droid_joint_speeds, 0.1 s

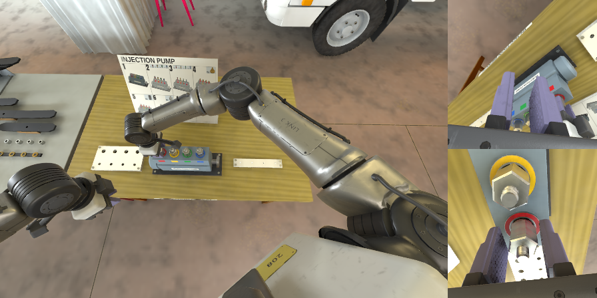R joints 82 4 -106 70 88 -71 13, 555 44 184, 0 1 -100, -82 57 0, 38. L joints 103 49 -111 124 90 -76 -17, 424 204 319, 0 0 -100, 100 -2 0, 20. Torso joints 446. Base. Camera 207 -33 790, 31 -22 -93, -57 -82 0

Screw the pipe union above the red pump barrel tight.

[0.07, -0.02, -0.09, -0.01, 0.10, 0.05, -1.99, 0.60, 0.01, 0.00, 0.01, -0.01, 0.01, -0.01, -0.01, 0.79, -0.005, 0.000, 0.000, 0.00]
